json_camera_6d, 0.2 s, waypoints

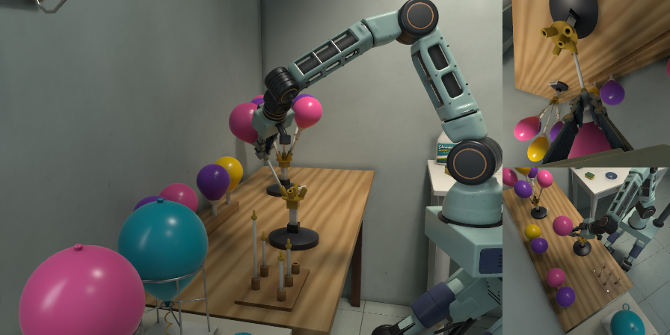R 36 -48 1355, -13 53 84, -81 43 -40, 13. Base. Camera 517, -3 -98 -22
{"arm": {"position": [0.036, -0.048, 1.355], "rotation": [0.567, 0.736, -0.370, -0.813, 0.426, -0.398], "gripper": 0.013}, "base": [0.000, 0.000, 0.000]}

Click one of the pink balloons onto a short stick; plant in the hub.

{"arm": {"position": [0.041, -0.040, 1.355], "rotation": [0.570, 0.726, -0.383, -0.813, 0.432, -0.391], "gripper": 0.000}, "base": [0.000, 0.000, 0.000]}
